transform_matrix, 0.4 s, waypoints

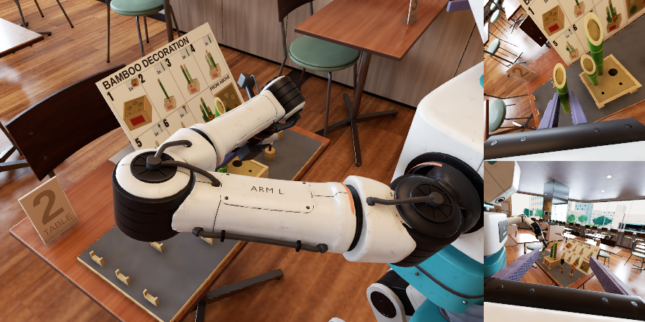R 326 -385 1084, 45 89 -7, 89 -45 -2, 128. L 459 281 885, 50 31 -81, -1 -93 -36, 22. Base. Camera -74 598 1464, 58 -46 -67, -61 -79 0
right matrix: 0.049 0.893 0.447 0.326 0.054 -0.450 0.892 -0.385 0.997 -0.020 -0.070 1.084; gripper: 0.128
left matrix: 0.864 -0.011 0.504 0.459 -0.193 -0.931 0.310 0.281 0.466 -0.365 -0.806 0.885; gripper: 0.022
base: 0.000 0.000 0.000

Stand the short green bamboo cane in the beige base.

right matrix: 0.049 0.893 0.448 0.326 0.053 -0.450 0.892 -0.385 0.997 -0.020 -0.070 1.084
left matrix: 0.671 0.324 0.667 0.457 0.126 -0.936 0.328 0.216 0.731 -0.136 -0.669 0.886; gripper: 0.000
